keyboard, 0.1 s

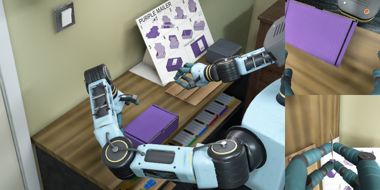R 150 945 1353, -68 50 53, -40 -87 31, 0, tips 19 -5 130, 19 7 130, -19 7 130, -19 -5 130. L -50 968 1125, 37 92 13, -27 24 -93, 112, tips 19 78 123, 19 -78 124, -19 -78 124, -19 78 123. Base. Camera 1879, 0 61 80, 100 -1 0

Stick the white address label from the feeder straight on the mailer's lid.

R> a13 f2 s26 L> d4 f1 w8 e3 j3
